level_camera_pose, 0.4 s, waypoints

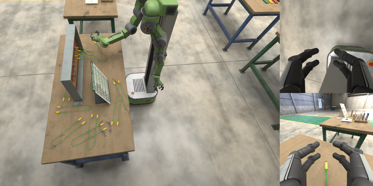R -401 1144 1352, -57 30 76, 80 0 60, 34, tips 18 -25 147, 18 25 146, -18 25 147, -18 -25 146. L 359 1542 944, 29 96 -7, -95 27 -14, 40, tips 18 28 147, 18 -28 147, -18 -28 147, -18 28 147. Base. Camera 2112, 7 87 49, 100 -8 0
R400786588443530576580500560034t500500500i500500500m500500500r500500500 L590885486529596493405527486040t500500500i500500500m500500500r500500500 B500500500

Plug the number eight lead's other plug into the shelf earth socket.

R400799588443531576580500560034r500499500 L590885486528596493405527485040
